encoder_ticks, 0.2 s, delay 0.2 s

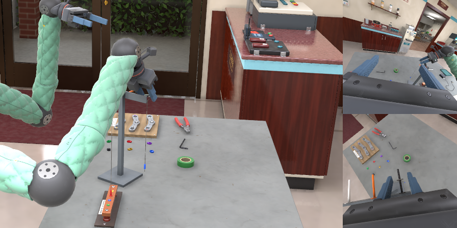R joints 80 14 -60 100 -106 84 15, 757 205 1102, 26 53 -81, 90 -43 0, 40. L joints 21 52 46 136 -100 88 16, 505 539 1265, 94 -28 -18, -27 -96 9, 110. Torso joints 560. Camera 1017 -1559 1684, -9 94 -34, 99 12 5
2961,2206,1367,3187,840,2999,2221,40,2287,2634,2576,3593,907,3046,2232,110,560

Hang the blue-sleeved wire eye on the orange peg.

2962,2206,1367,3185,841,3000,2220,12,2287,2634,2576,3594,907,3046,2232,110,560
